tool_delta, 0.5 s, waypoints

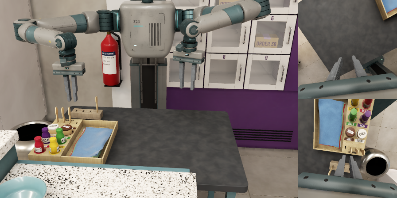R -347 578 1288, 0 100 0, -99 0 10, 16. L 168 532 1311, -1 100 -1, -90 0 44, 38. Base. Camera 731, 0 41 91, 100 1 0

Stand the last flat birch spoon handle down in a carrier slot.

R427450501501500503500 L500500500500500500500 B500500500
